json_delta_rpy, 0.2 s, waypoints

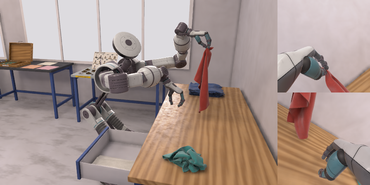R 631 -129 972, -1 0 -100, 100 -1 -1, 38, tips 21 29 153, 30 87 155, 6 87 155. L 790 121 1370, 53 -1 -85, -85 1 -53, 0, tips 21 -55 152, 37 -69 155, 6 -58 152. Base. Camera 1034 -1719 1587, -39 87 -31, 91 41 0

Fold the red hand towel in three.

{"right": {"position": {"x": -0.7, "y": 0.7, "z": 0.6}, "grip": 0.33, "thumb": {"thumb_x": -0.3, "thumb_y": -0.8, "thumb_z": 0.4}, "index": {"index_x": 0.0, "index_y": -0.3, "index_z": 0.3}, "middle": {"middle_x": -0.4, "middle_y": 0.6, "middle_z": 0.2}}, "left": {"position": {"x": 0.2, "y": -2.9, "z": 1.0}, "rotation": {"roll": 0.0, "pitch": 0.0, "yaw": -0.4}, "thumb": {"thumb_x": 4.7, "thumb_y": -29.9, "thumb_z": -15.1}, "index": {"index_x": -8.0, "index_y": 23.0, "index_z": -11.2}, "middle": {"middle_x": 0.3, "middle_y": 6.0, "middle_z": -3.2}}, "base": {"forward": 0.1, "left": -0.1, "turn_left": 0.3}}
